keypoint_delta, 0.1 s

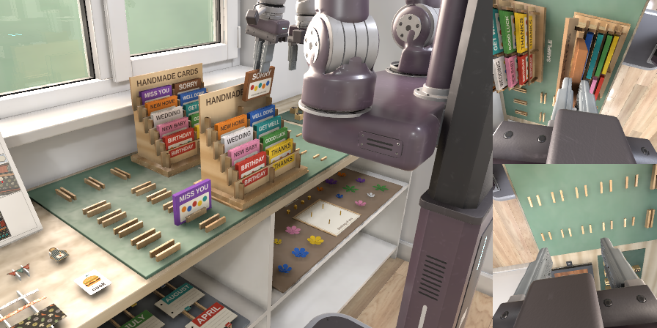R 176 269 1298, -1 100 0, -76 0 65, 70. L 41 222 1089, -13 99 10, 76 16 -64, 11. Base. Camera 1289, 0 42 91, 100 -1 0

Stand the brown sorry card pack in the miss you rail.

R500500500 L501506506492498509508501495 B500500500
